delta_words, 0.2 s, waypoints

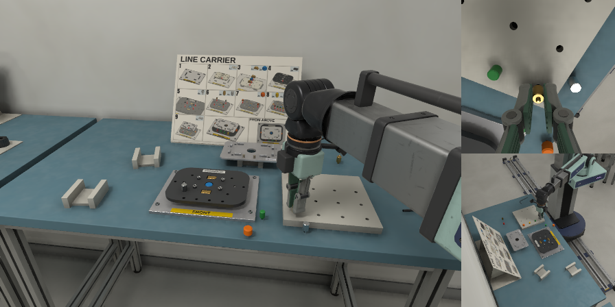R 139 384 509, 0 100 0, 35 0 -94, 11. Base. Camera 1279, 0 46 89, 100 0 0

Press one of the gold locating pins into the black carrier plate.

R left 15 up 23 away 6 close 11 B500500500
